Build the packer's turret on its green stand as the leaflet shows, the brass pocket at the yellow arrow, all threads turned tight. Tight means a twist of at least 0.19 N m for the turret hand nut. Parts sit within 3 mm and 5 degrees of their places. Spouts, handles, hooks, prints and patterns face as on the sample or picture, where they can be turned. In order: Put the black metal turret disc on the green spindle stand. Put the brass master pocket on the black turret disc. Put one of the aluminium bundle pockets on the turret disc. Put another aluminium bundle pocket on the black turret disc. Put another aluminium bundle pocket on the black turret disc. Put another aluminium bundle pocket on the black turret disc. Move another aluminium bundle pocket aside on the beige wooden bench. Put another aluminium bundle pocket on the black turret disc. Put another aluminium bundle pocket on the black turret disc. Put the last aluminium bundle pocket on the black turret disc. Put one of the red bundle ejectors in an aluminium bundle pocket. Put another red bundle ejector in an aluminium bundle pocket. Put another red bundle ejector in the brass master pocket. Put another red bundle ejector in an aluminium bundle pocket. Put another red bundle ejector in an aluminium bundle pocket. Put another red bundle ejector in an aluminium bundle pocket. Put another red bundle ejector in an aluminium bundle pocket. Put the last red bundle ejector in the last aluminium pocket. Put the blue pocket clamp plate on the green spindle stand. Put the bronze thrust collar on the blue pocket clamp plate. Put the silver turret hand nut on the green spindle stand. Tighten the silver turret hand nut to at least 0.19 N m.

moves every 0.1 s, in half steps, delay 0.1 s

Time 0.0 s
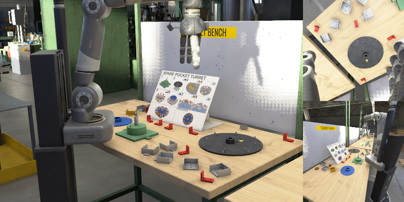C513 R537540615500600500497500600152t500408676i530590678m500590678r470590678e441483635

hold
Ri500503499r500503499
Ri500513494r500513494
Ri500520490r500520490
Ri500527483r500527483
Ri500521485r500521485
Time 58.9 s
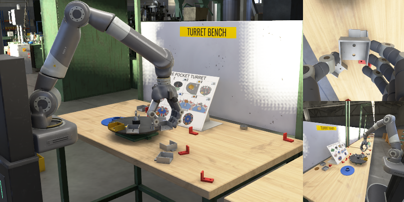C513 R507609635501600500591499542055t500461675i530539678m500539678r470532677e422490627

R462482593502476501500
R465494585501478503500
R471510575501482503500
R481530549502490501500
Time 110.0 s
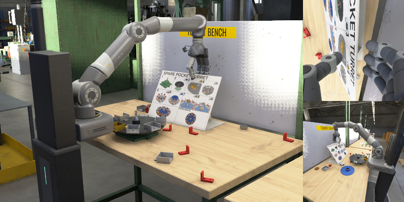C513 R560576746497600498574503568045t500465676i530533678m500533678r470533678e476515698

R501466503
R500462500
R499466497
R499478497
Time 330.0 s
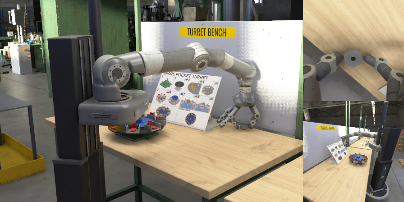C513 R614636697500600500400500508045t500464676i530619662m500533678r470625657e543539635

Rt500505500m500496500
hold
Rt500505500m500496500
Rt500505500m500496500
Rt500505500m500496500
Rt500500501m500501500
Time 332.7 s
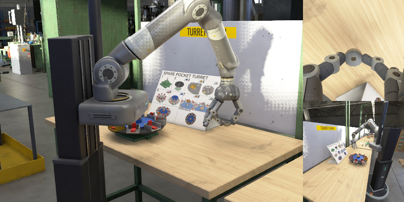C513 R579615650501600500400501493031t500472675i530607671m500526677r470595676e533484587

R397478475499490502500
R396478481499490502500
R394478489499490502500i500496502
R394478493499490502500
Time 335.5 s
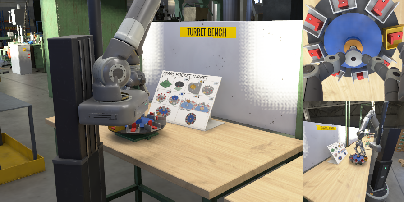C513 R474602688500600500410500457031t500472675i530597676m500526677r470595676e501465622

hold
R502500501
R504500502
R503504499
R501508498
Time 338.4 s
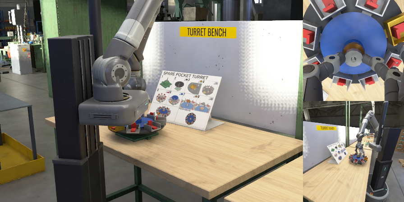C513 R475610688500600500401500490031t500472675i530595676m500526677r470595676e501467628

R500502500500606500500m500479493
R500502500500606500500t500513496
R500502500500608500500
R500502500500608500500
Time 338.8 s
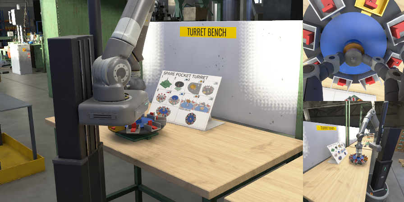C513 R475610688500600500424500565031t500472675i530595676m500526677r470595676e494464629

R500502500500606500500
R500502500500606500500m500480493
R501500498500606500500
R500502500500606500500
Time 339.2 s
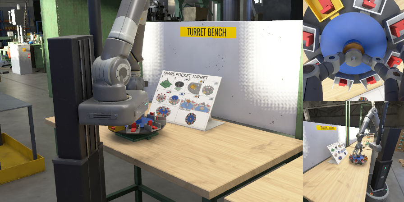C513 R475610688500600500495500600031t500471675i530595676m500526677r470595676e486462630

R500502500500606500500
R501500498500606500500
R501502498500606500500
R501502498500606500500
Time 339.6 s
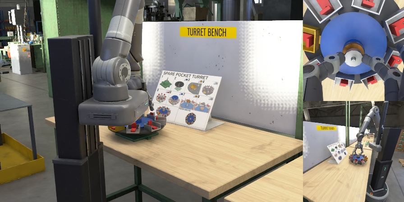C513 R475610688500600500569500572031t500472675i530595676m500526677r470595676e479460631

R500500500500606500500
R500500500500606500500
R501500498500604500500
R501500498500604500500
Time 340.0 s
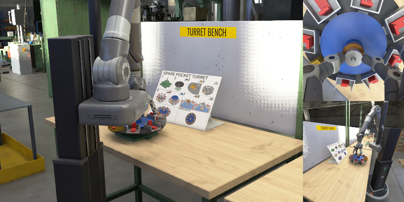C513 R475610688500600500600500500031t500471676i530595676m500526677r470595676e473459633

R500500500500606500500
R500500500500606500500
R500500500500606500500
R500500500500606500500
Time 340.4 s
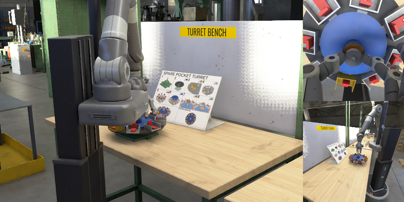C513 R475610688500600500569500428031t500471676i530595676m500526677r470595676e467459634

R500500500500604500500
R500500500500596500500
R500500500500588500500
R500500500500566500500e488502503
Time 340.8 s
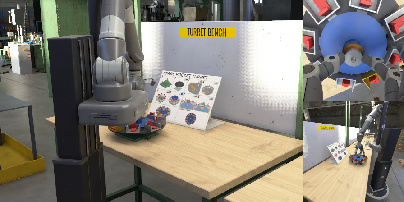C513 R475610688500600500500500400031t500471676i530595676m500526677r470595676e461459635

R500500500500530500500
R500500500500506500500
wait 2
R500502500t500507498m500490497
R499502502500496500500t500499500m500499500
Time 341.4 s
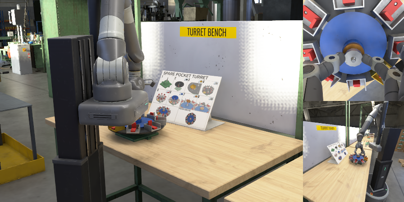C513 R475610688500600500478500402031t500471676i530595676m500526677r470595676e459459635

R499502502500494500500t500498500m500501500
R500502500500484500500t500497500m500502500
R500502500500452500500t500496500m500503500
R501500498500418500500
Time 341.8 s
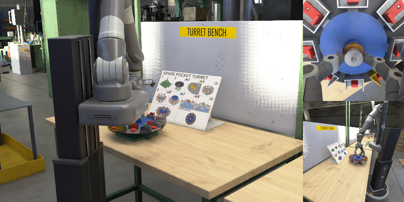C513 R475611689500600500489500401037t500469676i530595676m500529678r470595676e460459636

R500500500500402500500
R500500500500398500500i500505497r500505497
R500500500500398500500t500499500i500514493m500501500r500514493
R501498498500400500500i500517491r500520488
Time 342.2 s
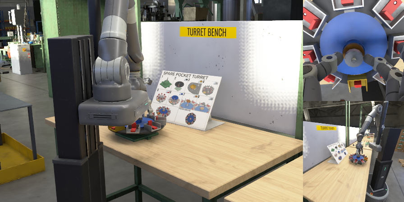C513 R475611689500600500559500420041t500466676i530597675m500531678r470597675e465459635

R499498497500400500500t500499500i500520487m500501500r500519488
R498500499500400500500i500515489r500514490
R500500500500398500500i500511491r500509493
R500500500499398502500i500506495r500506495
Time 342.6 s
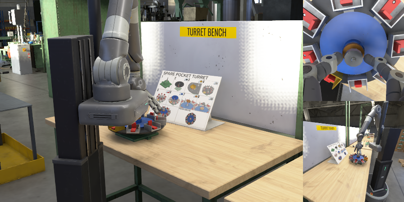C513 R475611688501600500599499484043t500466676i530620661m500532678r470620661e470459634

R500500500499400502500
R500500500500400500500i500502499
R500500500500400500500r500501499
R501500498500400500500
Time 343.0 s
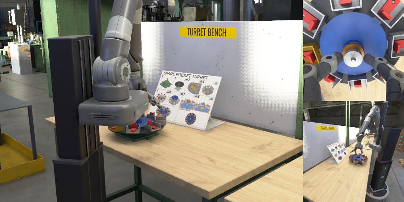C513 R475611689500600500582500558043t500466676i530625657m500532678r470624658e476460633

R501500498500400500500
R500500500500400500500
R500500500500400500500
R500500500500400500500
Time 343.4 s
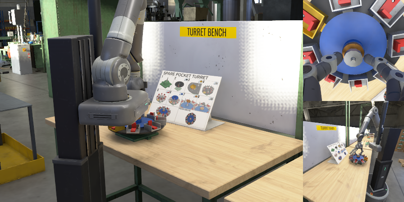C513 R475611689500600500518500598043t500466676i530625657m500532678r470624657e483461631

R501500498498400499500
R500500500498400499500e542512496
R499500502499398502500
R500500500499400502500
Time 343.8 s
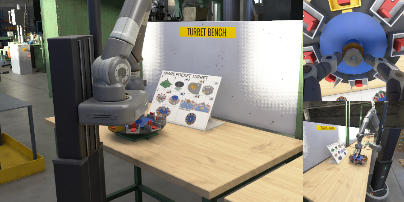C513 R475611689500600500444500583043t500466676i530625657m500532678r470624657e490463630

R501500498500400500500
R498500499500400500500
R500500500500400500500
R502500501500400500500
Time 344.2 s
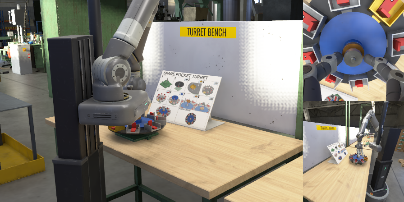C513 R474611688500600500402500520043t500466676i530625657m500532678r470624657e498466629

R501500498500398500500
R498500499500400500500
R498500499500400500500
R500500500500400500500
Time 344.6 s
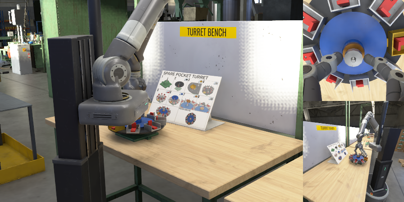C513 R475611688500600500416500446043t500466676i530625657m500532678r470624657e506470628

R500500500500400500500
R500500500500406500500
R500500500500442500500
R500500500500480500500
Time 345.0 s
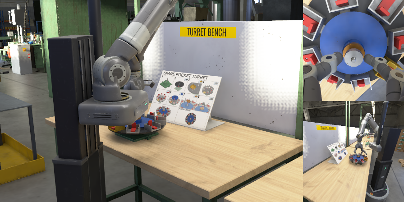C513 R475611688500600500472500404043t500466676i530625657m500532678r470624657e512474627

hold
hold
Rt500504500m500496500
Rt500505500
Rm500496500
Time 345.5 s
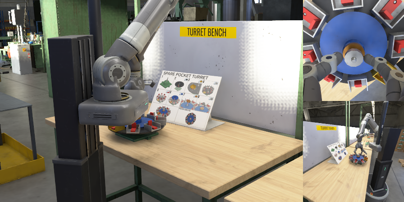C513 R475611689500600500475500403042t500466676i530625657m500531678r470624657e513474627

Rt500505500m500496500
Rt500505500m500501500
Rt500502499m500496499
Rt500506498i500497502m500488497r500495504
Rt500511496i500493506m500480493r500493506
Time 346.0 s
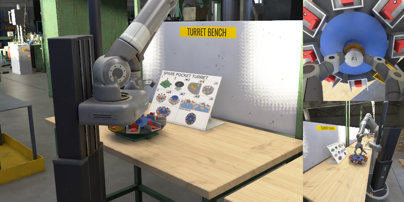C513 R475611689500600500475500403034t500471676i530624657m500529678r470624657e512474627

R500500500500508500500t500512496i500493506m500479493r500492506
R500500500500544500500t500513496i500492506r500492506
R500498500501582498500i500492506r500492506
R500498500501598498500i500492506r500492505
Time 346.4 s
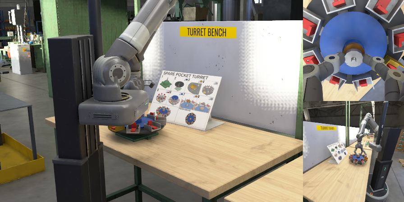C513 R475611688500600500453500412032t500472675i530615665m500527677r470615665e511474627

R500498500500602500500i500492505r500492505
R500498500500602500500i500492505r500492505
R500498500500602500500r500492505
R500498500500602500500i500494503r500492504
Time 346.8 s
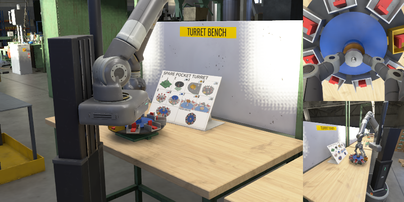C513 R475611688500600500405500469032t500472675i530606671m500527677r470605671e505470628

R500498500502602501500r500491504
R500498500500602500500i500495502
R500498500500602500500i500495502
R499498502500602500500i500495502
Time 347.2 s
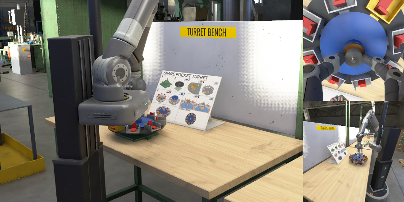C513 R475611688500600500411500545032t500472675i530599674m500527677r470595675e498466629

R500498500500602500500
R500498500500602500500
R500498500500602500500
R500498500500602500500
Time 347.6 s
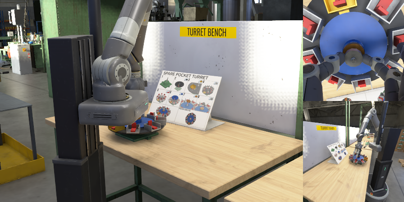C513 R475611688500600500469500595032t500472675i530595676m500526677r470595676e490463630

R500498500500602500500
R500498500501602498500
R500498500501602498500
R500498500500602500500
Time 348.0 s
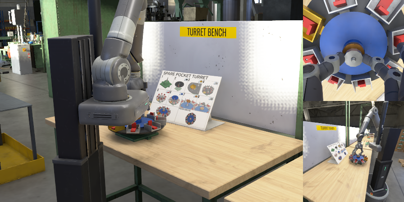C513 R475611688500600500545500589032t500472675i530595676m500526677r470595676e483461632

R500498500500602500500
R500498500500602500500
R500498500500602500500
R500498500500602500500
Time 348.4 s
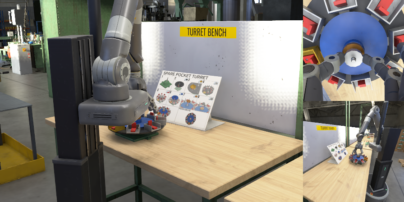C513 R475611688500600500595500532032t500472675i530595676m500526677r470595676e477460633

R500498500501602498500
R500498500501602498500
R500498500500602500500
R500498500500602500500
